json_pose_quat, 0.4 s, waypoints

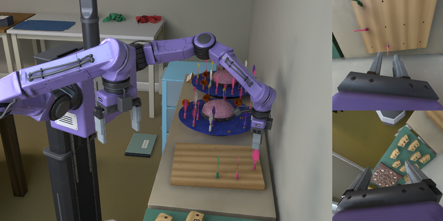R 402 -332 439, 0 0 -100, 39 92 0, 94. L 615 262 148, 0 0 -100, -13 99 0, 32. Base. Camera 959 -1064 965, -44 78 -45, 87 49 0
{"right": {"position": [0.402, -0.332, 0.439], "rotation": [0.000, 0.198, 0.980, 0.001], "gripper": 0.094}, "left": {"position": [0.615, 0.262, 0.148], "rotation": [0.000, 0.064, -0.998, -0.001], "gripper": 0.032}, "base": [0.000, 0.000, 0.000]}

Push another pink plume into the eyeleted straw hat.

{"right": {"position": [0.402, -0.331, 0.439]}, "left": {"position": [0.616, 0.264, 0.075], "rotation": [-0.001, 0.062, -0.998, 0.000]}}
